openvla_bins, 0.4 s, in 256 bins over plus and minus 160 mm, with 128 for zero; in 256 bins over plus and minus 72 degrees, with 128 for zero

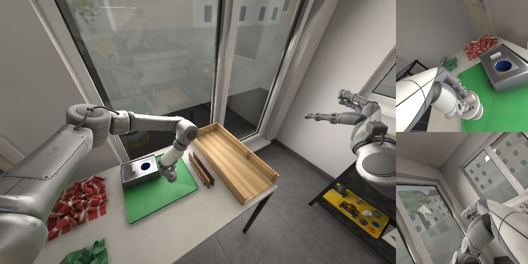R 393 -83 430, -29 -47 83, 87 -50 3, 104, tips 9 -10 133, 25 112 135, 7 113 135, -11 113 131. L -137 189 688, 0 77 64, 76 -41 50, 7, tips 16 -37 134, 26 -60 136, 6 -62 135, -11 -44 64. Base. Camera 722, 0 -77 -64

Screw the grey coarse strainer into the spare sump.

128 128 128 128 128 128 255 128 128 128 128 128 128 128 128 128 128 128 128 89 94 126 127 80 88 0 128 128 128 128 128 128 128 128 128 128 127 126 128 128 128
